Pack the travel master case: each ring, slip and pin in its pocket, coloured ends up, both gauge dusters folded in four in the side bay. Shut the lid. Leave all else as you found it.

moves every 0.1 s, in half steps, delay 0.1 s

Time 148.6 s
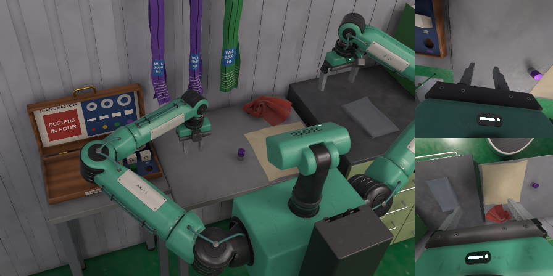C545 R615745561500600500408500460110e692726523 L499803536500600500594500534046e432748469

L586498520e554494560
L586498520e555494557
L588498519503500499505e560494556
L588500519e562496553
L584502519e564500552
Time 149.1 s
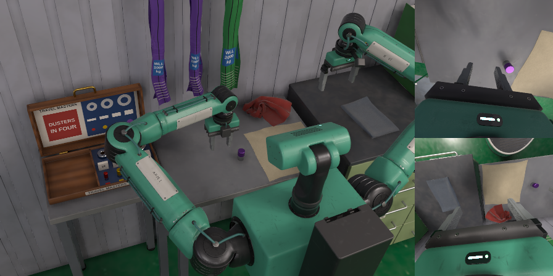C545 R616745561500600500408500460110e692726523 L523802542500600500594500535051e447745485

L580514517e565508550
L570530515e559516545
L543550507e535524529
L517562501501500498503
L502552496
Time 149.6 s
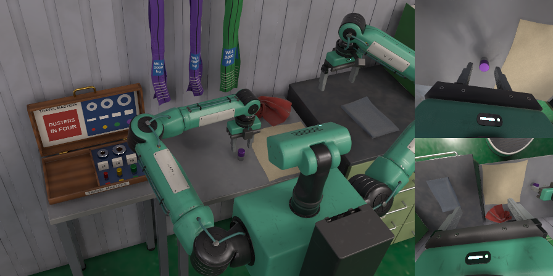C545 R616745561500600500408500460110e692726523 L540811547500600500594500535051e462747497

L497532497
L499512497
hold
hold
L498498499500500500460
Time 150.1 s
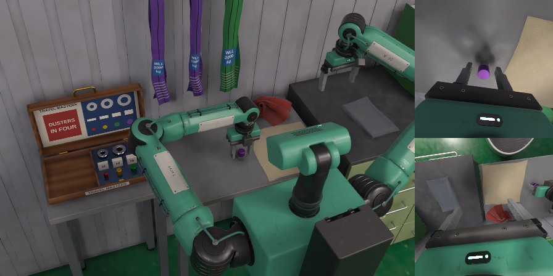C545 R616745561500600500408500460110e692726523 L540817547500600500594500535054e461752498

L498498499500500500460
L499498497500500500460
L499498497500500500470
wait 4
L497498497
hold
